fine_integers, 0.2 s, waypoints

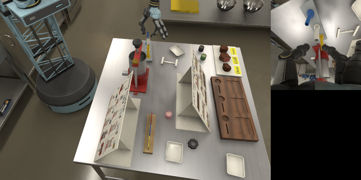R 723 463 177, 9 -33 -94, 96 27 0, 40, tips 0 -33 176, 30 124 157, 0 30 178, -30 125 157. Base. Camera 1442 -374 1024, -42 41 -81, 72 70 -2
72266,46276,17652,17198,22700,-3097,3958,0,-3259,17552,3034,12444,15682,0,3028,17789,-3034,12462,15686,0,0,0

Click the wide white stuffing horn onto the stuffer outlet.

72632,46286,16126,17220,22697,-3063,3936,0,-3289,17540,3034,12428,15733,0,3039,17784,-3034,12492,15659,-52,0,7
